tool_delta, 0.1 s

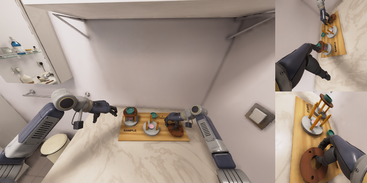R 243 577 440, -2 100 1, -83 -2 55, 29, tips 15 23 125, 24 67 125, 6 68 126, -10 40 66, -21 39 59. L -183 403 366, -10 96 27, -90 3 -44, 96, tips 15 12 123, 23 -106 124, 6 -106 125, -10 -40 66, -21 -39 60. Base. Camera 609, 0 53 85, 100 0 0

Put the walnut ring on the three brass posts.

R500500500500500500485t500505499i500502500m501497499r500500499l500500500 L500500500t500500500i500500500m500500500r500500500l500500500
